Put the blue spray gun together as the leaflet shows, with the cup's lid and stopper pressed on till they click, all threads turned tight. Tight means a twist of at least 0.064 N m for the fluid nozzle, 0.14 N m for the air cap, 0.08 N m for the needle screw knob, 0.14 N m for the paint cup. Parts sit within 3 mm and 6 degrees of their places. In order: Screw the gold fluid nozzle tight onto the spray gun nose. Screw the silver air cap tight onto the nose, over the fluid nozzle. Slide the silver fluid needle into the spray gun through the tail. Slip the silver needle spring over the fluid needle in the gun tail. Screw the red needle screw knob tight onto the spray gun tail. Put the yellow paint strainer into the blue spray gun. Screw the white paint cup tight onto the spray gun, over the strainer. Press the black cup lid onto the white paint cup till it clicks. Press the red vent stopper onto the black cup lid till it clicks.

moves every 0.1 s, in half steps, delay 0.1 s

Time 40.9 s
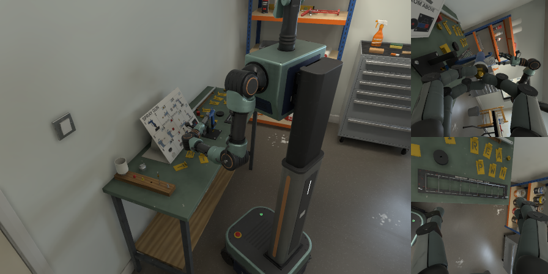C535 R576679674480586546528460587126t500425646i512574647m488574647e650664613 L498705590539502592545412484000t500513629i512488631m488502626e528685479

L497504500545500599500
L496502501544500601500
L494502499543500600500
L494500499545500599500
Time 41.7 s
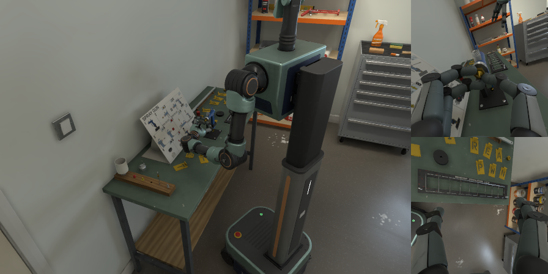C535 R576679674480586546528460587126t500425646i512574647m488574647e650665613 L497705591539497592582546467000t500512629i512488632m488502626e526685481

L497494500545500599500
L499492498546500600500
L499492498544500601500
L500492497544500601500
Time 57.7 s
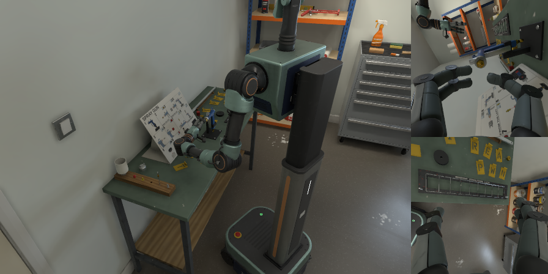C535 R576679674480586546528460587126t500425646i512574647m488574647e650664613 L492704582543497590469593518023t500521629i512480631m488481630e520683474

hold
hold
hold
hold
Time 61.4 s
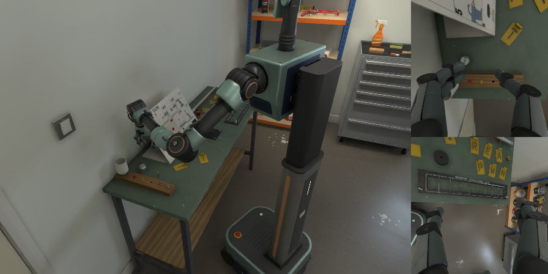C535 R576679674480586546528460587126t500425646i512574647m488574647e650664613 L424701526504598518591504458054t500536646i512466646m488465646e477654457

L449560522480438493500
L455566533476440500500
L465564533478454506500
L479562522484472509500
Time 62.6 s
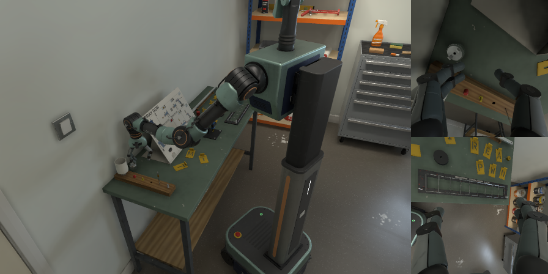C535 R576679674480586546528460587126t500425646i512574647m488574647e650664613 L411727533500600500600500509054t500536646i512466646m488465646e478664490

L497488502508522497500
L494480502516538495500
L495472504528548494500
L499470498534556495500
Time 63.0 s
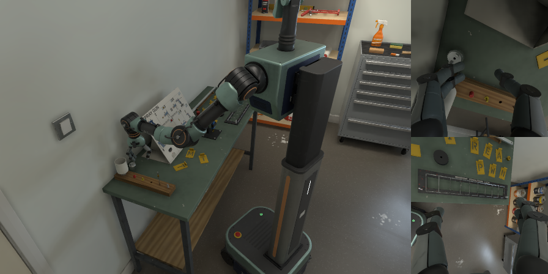C535 R576679674480586546528460587126t500425646i512574647m488574647e650664613 L410724534503600508599498490054t500536646i512466646m488465646e477662489

L500474493536562499500
L499490488526564506500
L495512484508566514500
L493524488491564521500
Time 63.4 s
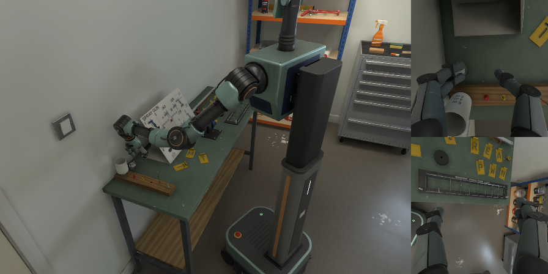C535 R576679674480586546528460587126t500425646i512574647m488574647e650664613 L410721533510596525585504448054t500536646i512466646m488465646e474659481

L485522496477562526500
L475504506471558528500
L467480516470558527500
L466474522475550520500
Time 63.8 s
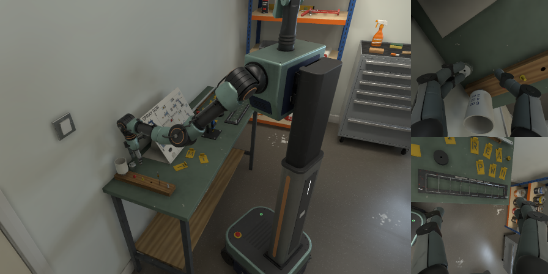C535 R576679674480586546528460587126t500425646i512574647m488574647e650664613 L405724532499600507553506415054t500536646i512466646m488465646e475661488

L472484523482540516500
L482506516490524510500
L492528506496510505500
L500530500
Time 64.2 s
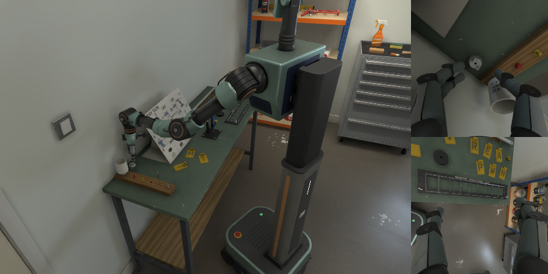C535 R576679674480586546528460587126t500425646i512574647m488574647e650664613 L399723536490599497530500405054t500536646i512466646m488465646e474659498

L502516499500500500500
hold
L502498499
hold
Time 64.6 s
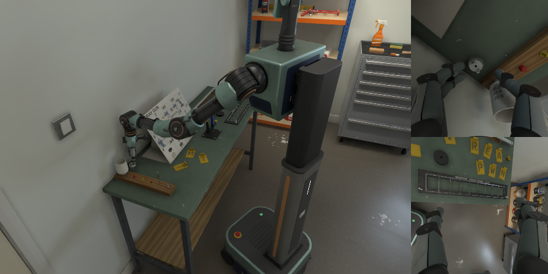C535 R576679674480586546528460587126t500425646i512574647m488574647e650664613 L399727536490599497530500405054t500536646i512466646m488465646e474658500

L509494496502502499500
L523488491504508495500
L516476491503512500500
L493464500498514514500
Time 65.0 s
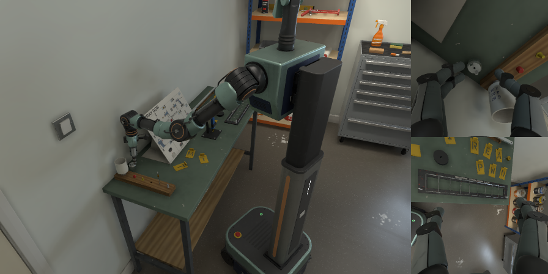C535 R576679674480586546528460587126t500425646i512574647m488574647e650664613 L402725535492600498526500404054t500536646i512466646m488465646e475660497

L474472509495512521500
L474496512496506515500
L483518507496502508500
L494530502
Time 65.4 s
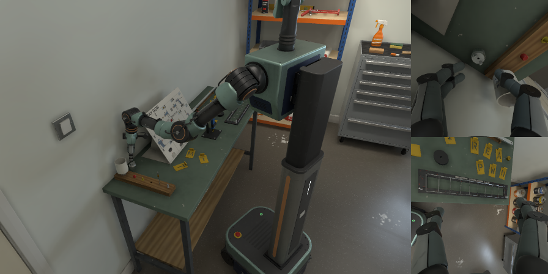C535 R576679674480586546528460587126t500425646i512574647m488574647e650664613 L397722537481598497520501402054t500536646i512466646m488465646e476661497

L499526498
hold
hold
L503498498
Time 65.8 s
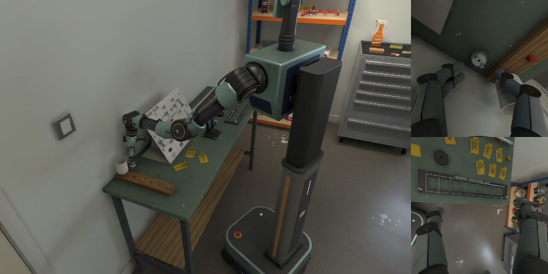C535 R576679674480586546528460587126t500425646i512574647m488574647e650664613 L396727537480598496520500402054t500536646i512466646m488465646e476661499

hold
L502510499
L502530499
L502546499
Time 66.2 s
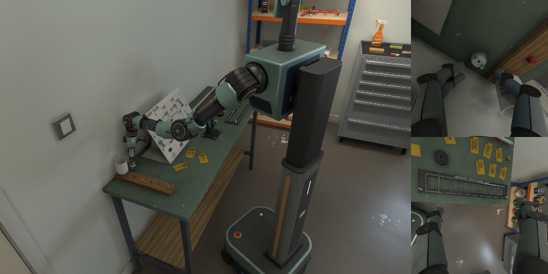C535 R576679674480586546528460587126t500425646i512574647m488574647e650664613 L396729537480598496520500402054t500536646i512466646m488465646e476661499

L502550499501500502500
L502542499
L502534499
L502520499
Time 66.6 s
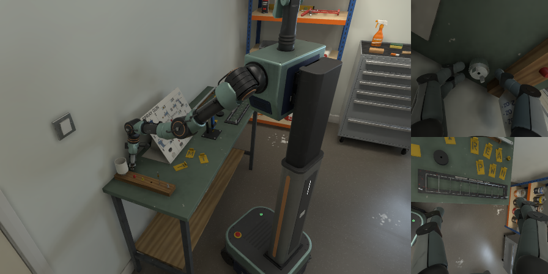C535 R576679674480586546528460587126t500425646i512574647m488574647e650664613 L396738537479598496520500402054t500536646i512466646m488465646e476660503

hold
hold
L503498498t500495500i500504501m500504501
Lt500488500i500511501m500512501
Lt500487499i500512500m500512500
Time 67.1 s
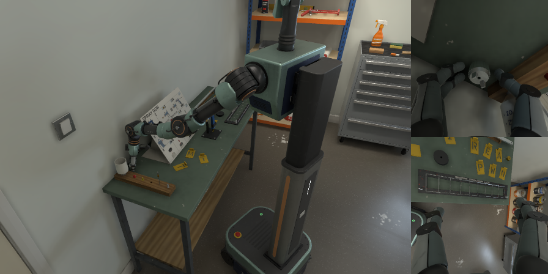C535 R576679674480586546528460587126t500425646i512574647m488574647e650664613 L396741537479598496520500402053t500535646i512466646m488466646e476659504

Lt500495500i500504500m500504500
Lt500495499i500504499m500504499
Lt500491497i500506498m500507498
Lt500488496i500509498m500510497
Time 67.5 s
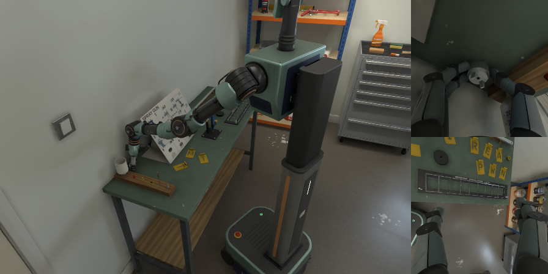C535 R576679674480586546528460587126t500425646i512574647m488574647e650664613 L397741537479598496520501402035t500526646i512474647m488474647e476659504

hold
Lt500489497i500509498m500510497
hold
hold
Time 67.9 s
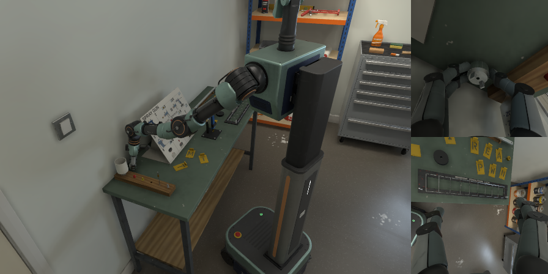C535 R576679674480586546528460587126t500425646i512574647m488574647e650664613 L397741537479598496520500402031t500524645i512476646m488476646e476659504

L502482499m500509498
L502464499
L502454496t500491497i500506498m500508498
L508456494502496496500t500492498i500506499
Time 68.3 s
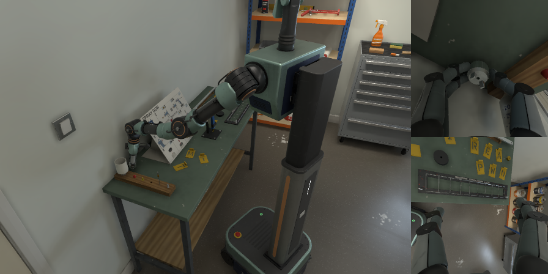C535 R576679674480586546528460587126t500425646i512574647m488574647e650664613 L396737537479598496520500402031t500524645i512476646m488476646e476660502

L529462486507482490500
L554474473512468486500
L581480466516454481500t500491497
L599476463517442480500t500490497i500508498m500509498
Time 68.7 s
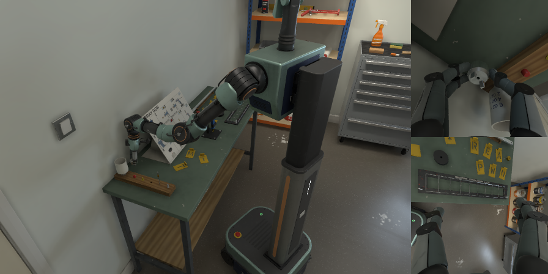C535 R576679674480586546528460587126t500425646i512574647m488574647e650664613 L402730535485599499531503405031t500524645i512476646m488476646e479664494

L609470466516436481500t500488496
L612464473513434483500i500509497m500510497
L608456486511432487500t500487496i500510497m500511497
L604452496510430490500
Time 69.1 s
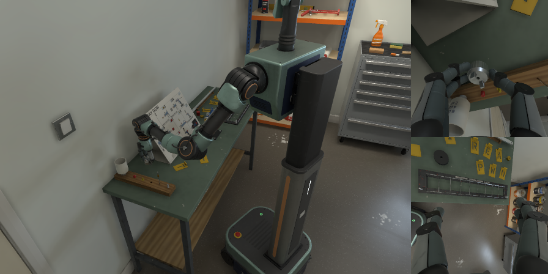C535 R576679674480586546528460587126t500425646i512574647m488574647e650664613 L424724528497600506569507428031t500524645i512476646m488476646e486668472

L595450508514430492500
L580450518518430494500
L566454529521432495500
L553460538524434492500
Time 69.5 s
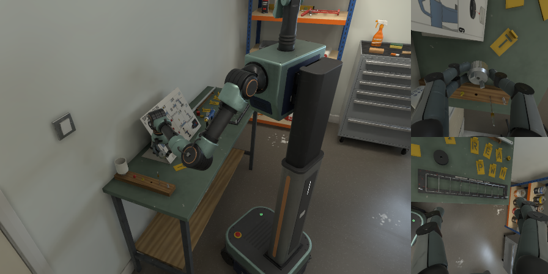C535 R576679674480586546528460587126t500425646i512574647m488574647e650664613 L443714529497599514595508470030t500524645i512476646m488476646e490665456

L543466545528436487500t500489497i500508498m500509498
L534472547529438482500t500491498i500506499m500507499
L530480548527440473500
L527488547527442466500m500508498
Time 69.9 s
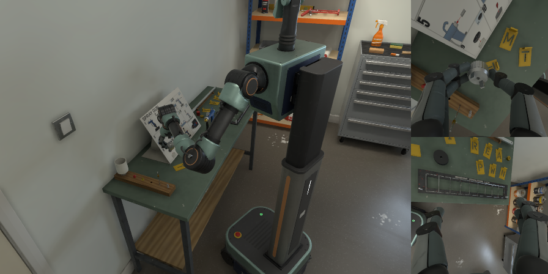C535 R576679674480586546528460587126t500425646i512574647m488574647e650665613 L453707539495595530599500516031t500524645i512476646m488476647e492664452

L527498544525448460500i500507498
L529506540523452454500t500491497i500508498
L533510538520456449500t500489496i500509497m500510497
L536512536517460445500
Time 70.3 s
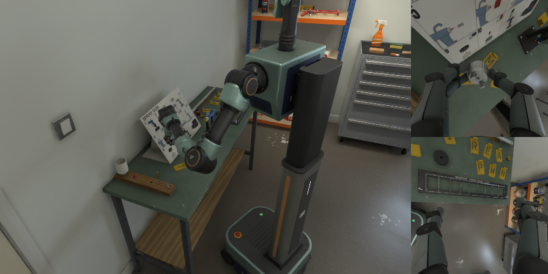C535 R576679674480586546528460587126t500425646i512574647m488574647e650664613 L459707548507589546581468549031t500524645i512476647m488476647e494666453

L541514532513466443500t500488496i500509497
L543514528514470441500t500492497i500506498m500508498
L544512527511474437500
L546508523511476437500
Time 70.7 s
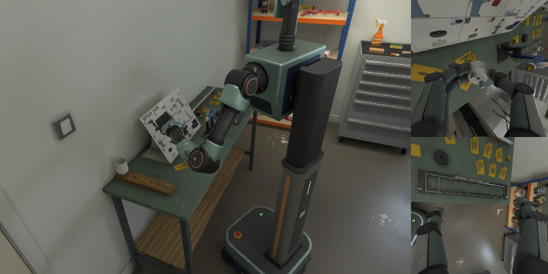C535 R576679674480586546528460587126t500425646i512574647m488574647e650664613 L468709556528576559545436562031t500524645i512476646m488476647e497670457

L546502523513480436500
L547498520513482433500
L544492520513484433500
L542488517512484435500
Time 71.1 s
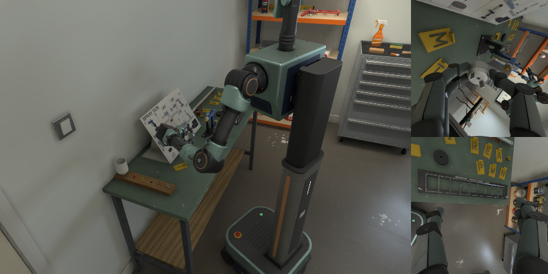C535 R576679674480586546528460587126t500425646i512574647m488574647e650664613 L478710562549552570500419559031t500524645i512476646m488476647e502674461

L535484514515486435500
L531480512517486435500
L525476511520488436500
L523476511520488436500
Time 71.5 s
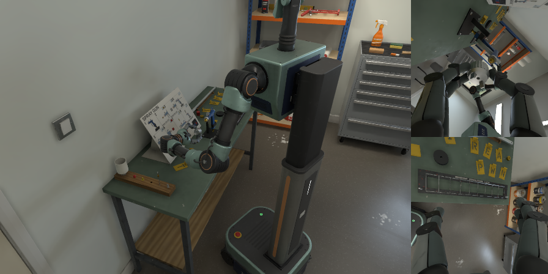C535 R576679674480586546528460587126t500425646i512574647m488574647e650664613 L485706565557518580456425549031t500524645i512476646m488476647e507678465

L520478517518490447500
L519482523515492457500
L520488530510496476500
L518494534
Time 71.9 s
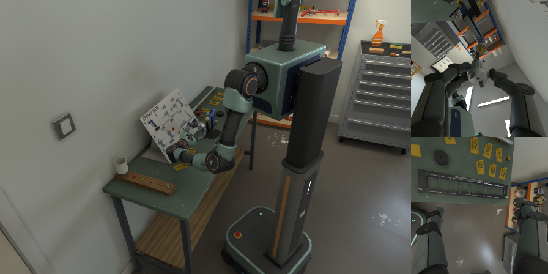C535 R576679674480586546528460587126t500425646i512574647m488574647e650664613 L489701569552486584426443536031t500524645i512476646m488476647e514681470

L512496523
L505498506
hold
hold
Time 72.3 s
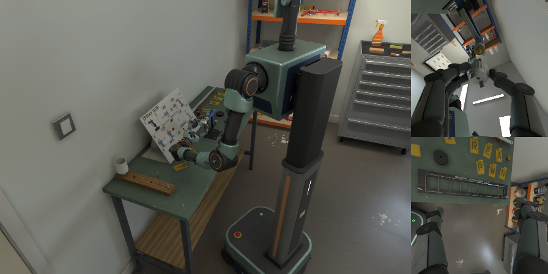C535 R576679674480586546528460587126t500425646i512574647m488574647e650664613 L492701574551482584424446535031t500524645i512476646m488476647e516682474

hold
hold
L502506513
L502514526500498500500
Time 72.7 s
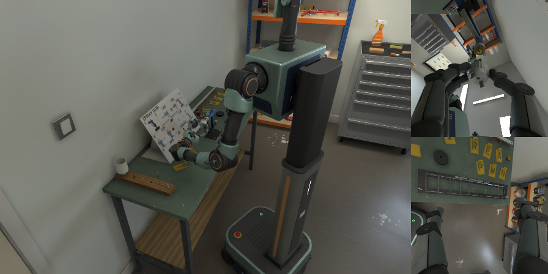C535 R576679674480586546528460587126t500425646i512574647m488574647e650664613 L492701574551483584424446535031t500524645i512476646m488476647e516682474

L504514532
L505514531
L507508527
L508502521
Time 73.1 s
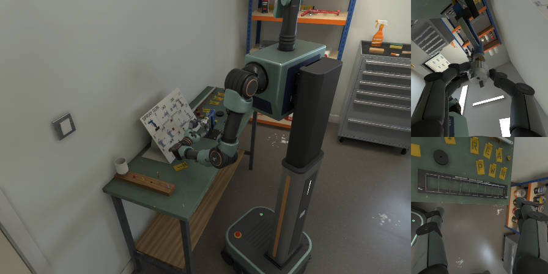C535 R576679674480586546528460587126t500425646i512574647m488574647e650665613 L493704581550482585423446534031t500524645i512476646m488476647e517683481

L507498517
L507498512
L507498512
L507498512
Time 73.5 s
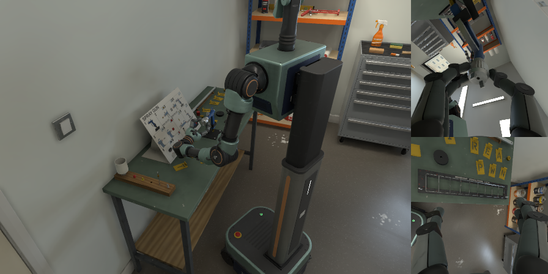C535 R576679674480586546528460587126t500425646i512574647m488574647e650664613 L494704585550482585423446534031t500524645i512476646m488476647e517684484

L508498514
L507498512
L505498506
Lt500491498i500507499
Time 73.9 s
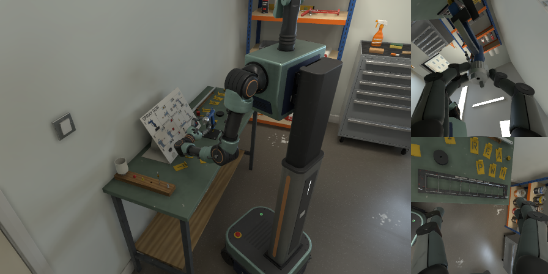C535 R576679674480586546528460587126t500425646i512574647m488574647e650664613 L495704588550482585423446534031t500524645i512476646m488476647e518684487

Lt500489497m500509497
Lt500488497i500509498m500510497
L501498502503500508500i500508498
L501496502517500540500t500491497i500507498m500508498
L501494502533500575500t500492498i500506499m500507498
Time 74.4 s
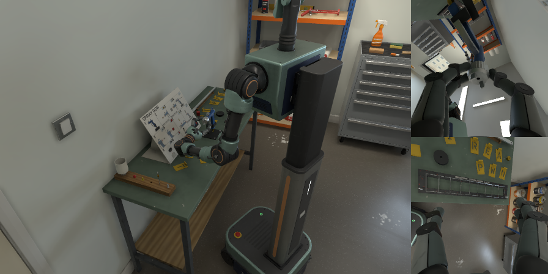C535 R576679674480586546528460587126t500425646i512574647m488574647e650664613 L495704588551483584424444534030t500524645i512476646m488476646e518684487

L503494500542500595500t500493498i500505499
L503494500545500599500i500504499m500506498
L504494499544500601500t500494499m500506499
L506494498543500600500m500505499
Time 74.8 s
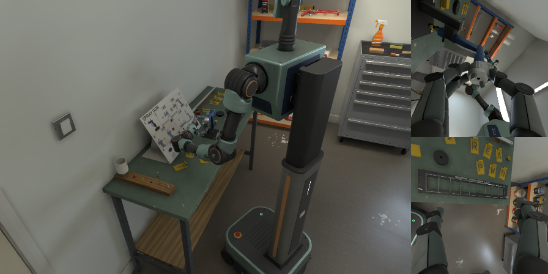C535 R575679674480586546528460587126t500425646i512574647m488574647e650664613 L495704588558494581472405513031t500524645i512476646m488476646e516683487

L506496498543500600500
L506496498546500600500
L508498497545500599500t500494498i500503499
L509500499544500601500
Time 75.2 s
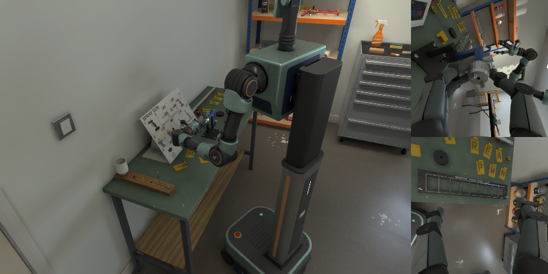C535 R576679674480586546528460587126t500425646i512574647m488574647e650664613 L496704588557509582540410482031t500524646i512476646m488476646e517684483

L509500499543500600500m500504499
L508500497543502600500i500504500
L506502498542502598500t500495499
L506502498544500601500
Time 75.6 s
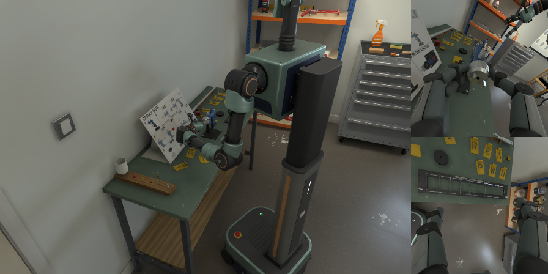C535 R576679674480586546528460587126t500425646i512574647m488574647e650664613 L496704587546520587586466462031t500524645i512475646m488476646e523684478

L506504498543500597500
L506504498542500595500
L506504498540500592500
L504504499539500591500
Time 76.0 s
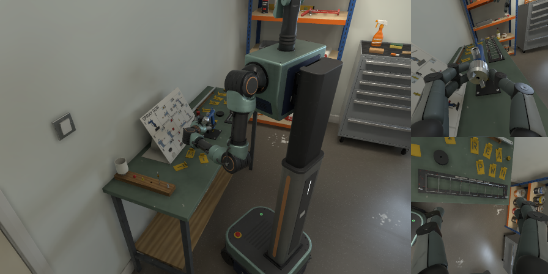C535 R576679674480586546528460587126t500425646i512574647m488574647e650664613 L497704587532519593584541463031t500524645i512475647m488476646e530684474

L504504499535502586500
L503504498537502585500i500506498
L502506499536500583500
L503506500537500585500
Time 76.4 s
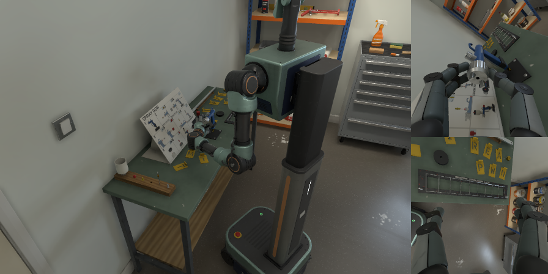C535 R576679674480586546528460587126t500425646i512574647m488574647e650665613 L496705587523509597542589482031t500523645i512474647m488476646e535684473

L502504499537500585500
L500504500537500585500
L500504500535500586500
L500504500538500589500t500498500i500503500m500503500
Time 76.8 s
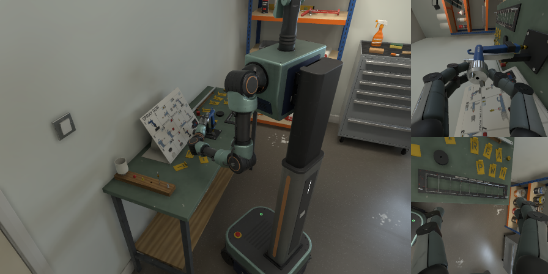C535 R576679674480586546528460587126t500425646i512574647m488574647e650665613 L496705588521496598484598508031t500523645i512474646m488475646e535684475

L500504500540500592500t500501500i500501500m500501500
L500502500534500577500t500502500i500498500m500499500
L500502500518500541500t500503500i500497500m500498500
Lt500504500i500496500m500496500
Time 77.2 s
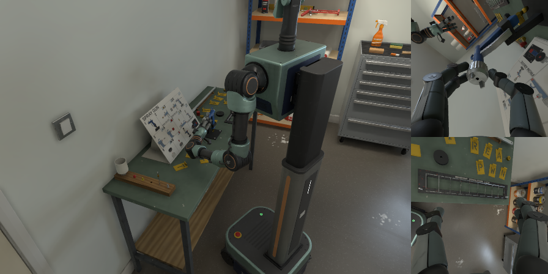C535 R576679674480586546528460587126t500425646i512574647m488574647e650665613 L496705588527484595432567531034t500524645i512473647m488474647e531685479

Lt500506500i500495500m500496500
L502498496492500486500t500505500i500498500m500496500
L502496496477500452500
L502496496465502424500t500502500m500500499
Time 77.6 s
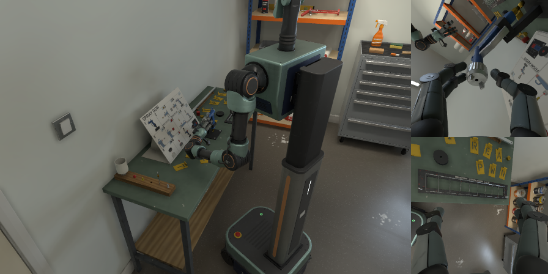C535 R576679674480586546528460587126t500425646i512574647m488574647e650664613 L496705588528484595431565531044t500530646i512469647m488469647e530685479

L502496496460504415500m500501500
L502498496462504414500
L502498496463504415500
L502496496462504414500
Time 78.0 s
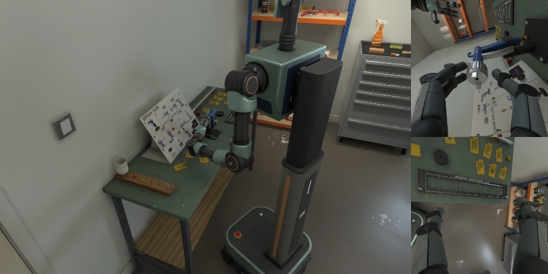C535 R576679674480586546528460587126t500425646i512574647m488574647e650664613 L496705588524496597478597510045t500531645i512469647m488469647e534684475

L502496496462504414500
L500496497462504411500
L500496497463504408500
L500496497462502404500
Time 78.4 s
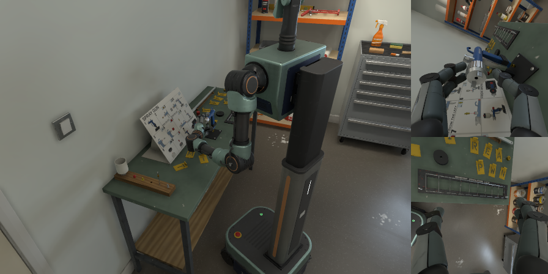C535 R576679674480586546528460587126t500425646i512574647m488574647e650665613 L497705587528507596539590482045t500532645i512469647m488469647e532684474

L500494497461502402500
L499494498461502399500
L499496498461502399500
L499498498461500399500
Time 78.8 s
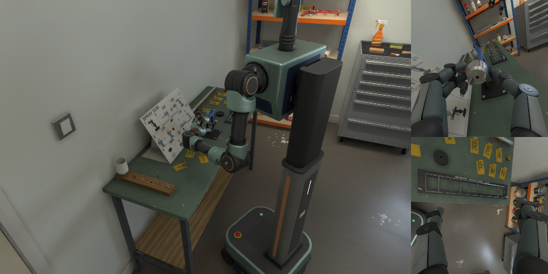C535 R576679674480586546528460587126t500425646i512574647m488574647e650665613 L497705587536511593585537462045t500532645i512469647m488469647e528684475

L499496498463500401500
L499498498463500401500
L499496498460498398500
L500498497460498401500
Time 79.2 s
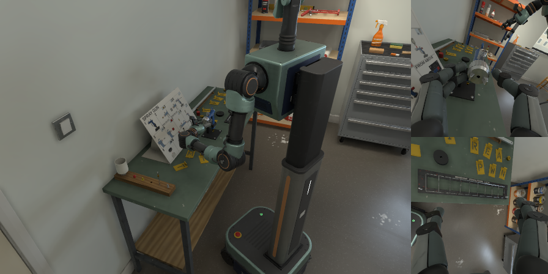C535 R576679674480586546528460587126t500425646i512574647m488574647e650664613 L497704587544508590584462462045t500532645i512469647m488469647e524684478

L499498498461496402500
L499498498460496401500
L499500498458496402500
L500498497458496405500
